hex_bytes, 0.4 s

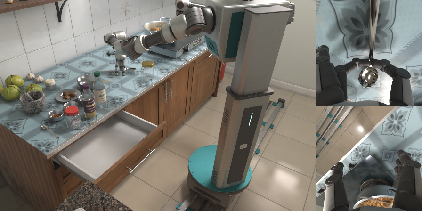R 158 632 1854, 0 100 0, -95 0 -31, 126, tips 0 -75 145, 23 74 147, 0 74 147, -23 74 147. L -248 820 1675, 0 100 0, 1 0 100, 2, tips 0 13 128, 23 -95 135, 0 -6 129, -23 -95 135. Base. Camera 1608, 1 56 83, 100 -1 0

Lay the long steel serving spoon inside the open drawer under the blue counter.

80080080080080080000080080080080080080080080080080080080084454853A8097EDAF7FFF80081380F8007F27F88007CF8178007F27F8800800800
